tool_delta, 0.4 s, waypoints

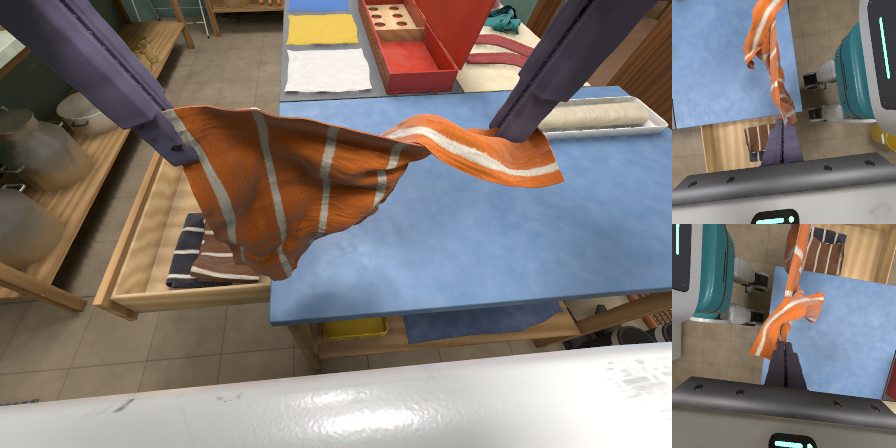R 153 149 205, -14 99 0, -9 -1 100, 2. L -127 149 180, 27 96 5, 9 3 -100, 2. Base. Head -5 56. Camera 1249, 0 83 56, 100 0 0

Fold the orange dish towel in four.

R500500500500500500498 L500500500500500500499 B500500500
